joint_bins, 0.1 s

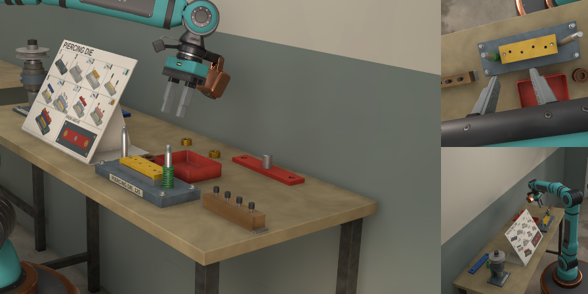R joints 47 -5 106 -13 94 -39, 356 -389 188, -34 3 -94, 12 99 -1, 49. Base. Camera -796 -1626 590, 70 66 -28, 69 -72 3

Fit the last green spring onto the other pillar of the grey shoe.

119 128 127 131 130 135 114 128 128 128
